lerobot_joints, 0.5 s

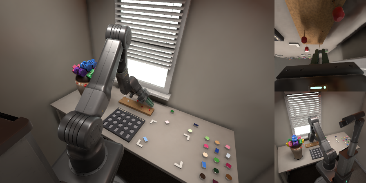R joints 2 59 98 -71 51 -31, 556 -204 60, -1 -73 -68, 100 -1 0, 10. Torso joints 433. Base. Camera -204 -259 672, 81 18 -56, 26 -96 6
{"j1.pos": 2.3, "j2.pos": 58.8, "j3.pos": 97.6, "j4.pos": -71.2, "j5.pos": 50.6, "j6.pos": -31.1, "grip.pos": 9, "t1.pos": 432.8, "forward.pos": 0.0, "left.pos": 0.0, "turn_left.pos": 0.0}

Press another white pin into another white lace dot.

{"j1.pos": -0.4, "j2.pos": 44.7, "j3.pos": 100.3, "j4.pos": -53.7, "j5.pos": 51.2, "j6.pos": -37.1, "grip.pos": 0, "t1.pos": 432.8, "forward.pos": 0.2, "left.pos": 0.1, "turn_left.pos": 0.0}
